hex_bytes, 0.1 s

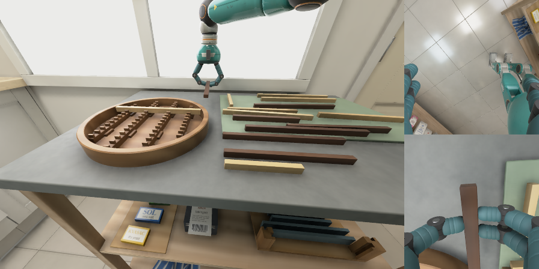R 25 135 592, 0 100 0, 100 0 -9, 12, tips 0 -15 129, 12 13 130, -12 14 130. L -433 -118 -231, 1 100 0, 69 -1 72, 126, tips 0 75 145, 12 -74 147, -12 -74 147. Base. Head -46 33. Camera 195, 0 54 84, 100 0 0

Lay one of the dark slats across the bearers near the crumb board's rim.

7F67F67B4800800800FFF800800800800800800800800800800800800800800800000800800800800800800800800800800800800800800
